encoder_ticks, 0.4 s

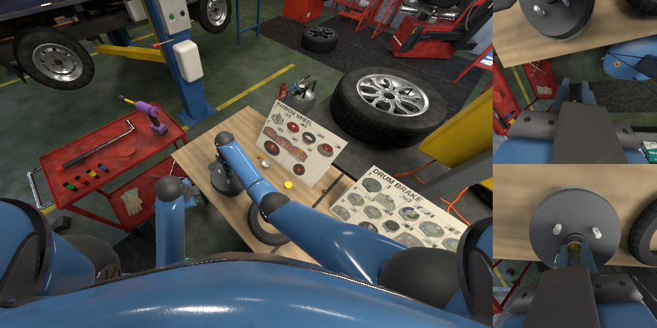R joints -35 34 61 0 -96 64, 536 101 136, -1 0 -100, -49 -87 0, 23. L joints 2 -16 141 1 -110 -70, 355 220 219, 25 -1 -97, -90 -36 -23, 23. Torso joints 840. Base. Camera 100 1 892, 53 2 -85, 3 -100 0
1653,2440,2741,2052,961,2781,23,2068,1864,3648,2060,800,1251,23,840,0,0,2048

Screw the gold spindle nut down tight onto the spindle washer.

1650,2436,2748,2052,962,3356,0,2071,1864,3648,2061,800,1249,23,840,0,0,2048
